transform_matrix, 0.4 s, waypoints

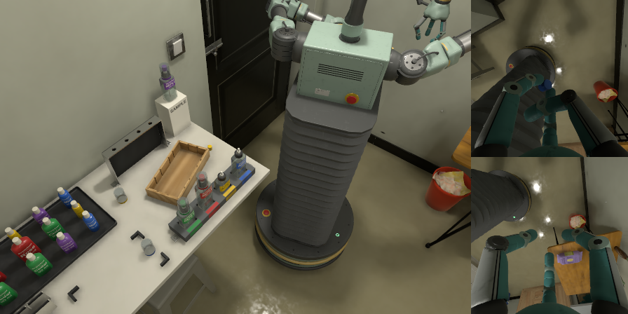R 431 -297 1151, -1 -1 -100, 37 -93 0, 46, tips 0 -31 146, 27 16 146, -27 16 147. L 407 85 890, -6 4 -100, 98 -17 -7, 25, tips 0 -28 102, 17 -9 150, -12 -5 148. Base. Camera -1084 -22 1958, 60 24 -77, 35 -94 -2
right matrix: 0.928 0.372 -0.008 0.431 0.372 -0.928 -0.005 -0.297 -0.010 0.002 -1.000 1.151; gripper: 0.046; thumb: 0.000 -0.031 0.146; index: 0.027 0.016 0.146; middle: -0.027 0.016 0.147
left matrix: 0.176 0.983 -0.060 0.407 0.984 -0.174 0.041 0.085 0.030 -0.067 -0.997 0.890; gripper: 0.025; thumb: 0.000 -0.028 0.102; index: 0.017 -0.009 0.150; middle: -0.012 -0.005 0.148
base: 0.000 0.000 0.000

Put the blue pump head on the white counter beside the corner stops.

right matrix: 0.928 0.372 -0.008 0.431 0.372 -0.928 -0.006 -0.297 -0.010 0.003 -1.000 1.151; gripper: 0.047; middle: -0.027 0.016 0.146
left matrix: 0.112 0.994 -0.019 0.416 0.994 -0.112 0.015 0.087 0.013 -0.021 -1.000 1.057; gripper: 0.010; index: 0.013 -0.008 0.149; middle: -0.008 -0.004 0.147
